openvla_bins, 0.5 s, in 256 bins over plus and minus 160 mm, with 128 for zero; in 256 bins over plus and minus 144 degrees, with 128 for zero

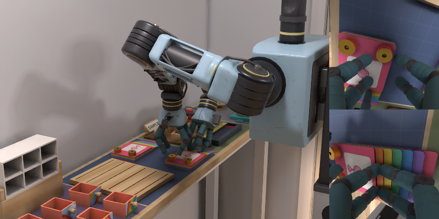R 102 127 1703, -27 94 -20, 42 30 86, 0, tips 19 -10 131, 19 1 126, -19 -2 126, -19 -15 130. L 27 118 1633, 3 93 36, -96 -8 28, 32, tips 19 24 131, 19 -24 131, -19 -24 131, -19 24 131. Base. Camera 1455, -1 -96 -29

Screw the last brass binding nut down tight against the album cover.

128 128 128 128 128 128 0 128 128 128 128 128 128 128 128 128 128 128 128 116 139 127 128 82 114 73 128 128 128 128 128 128 128 128 128 128 128 128 128 128 128
